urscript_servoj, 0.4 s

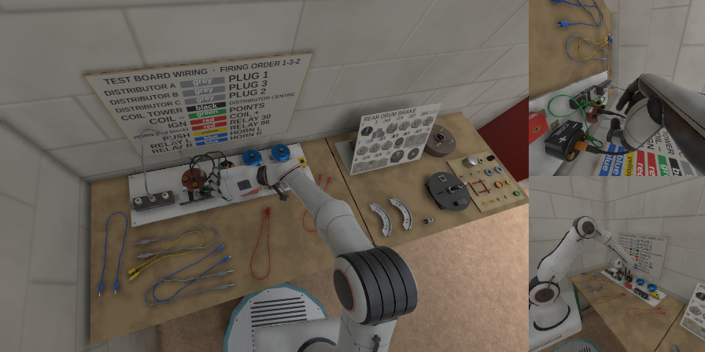R joints -6 34 100 60 70 152, 689 282 171, 63 46 -63, -55 83 5, 9, tips 24 45 155, 25 89 156, 9 62 105, -14 57 94, -30 56 84. Torso joints 539. Base. Camera 300 244 989, 42 -14 -89, -9 -99 11
servoj([-0.1025, 0.5856, 1.7459, 1.0496, 1.2154, 2.6616])
rq_move(238)
set_thumb([0.024, 0.045, 0.155])
set_index([0.025, 0.089, 0.156])
set_middle([0.009, 0.062, 0.105])
set_ring([-0.014, 0.057, 0.094])
set_little([-0.030, 0.056, 0.084])
set_torso([0.539])
set_base([0.000, 0.000, 0.0000])

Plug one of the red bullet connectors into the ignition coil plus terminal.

servoj([-0.1028, 0.5884, 1.7439, 1.0509, 1.2159, 2.6604])
rq_move(237)
set_ring([-0.015, 0.058, 0.094])
set_little([-0.030, 0.055, 0.084])
set_base([0.000, -0.001, 0.0003])
